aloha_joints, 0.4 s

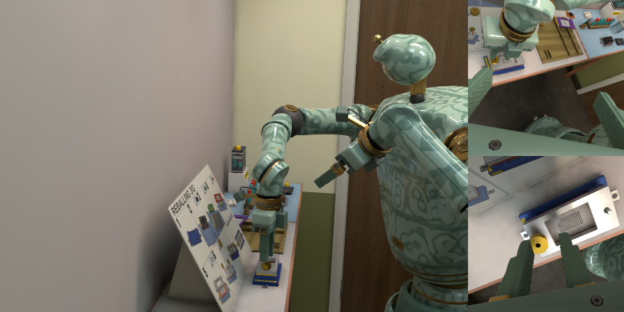R joints 112 -5 -110 68 -103 87 79, 556 63 783, 1 0 -100, -56 -83 0, 29. L joints 64 65 -16 132 -95 89 -12, 438 181 1025, 24 -76 -60, -79 -52 34, 110. Torso joints 173. Camera 911 1238 1307, -22 -95 -22, -98 22 2
[1.117, 1.126, -0.272, 2.300, -1.656, 1.552, -0.212, 1.00, 1.961, -0.087, -1.924, 1.186, -1.792, 1.517, 1.379, 0.26, 0.173]

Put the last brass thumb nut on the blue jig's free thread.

[1.118, 1.126, -0.273, 2.301, -1.657, 1.552, -0.211, 1.00, 2.090, 0.244, -2.017, 1.734, -1.961, 1.386, 1.334, 0.28, 0.173]
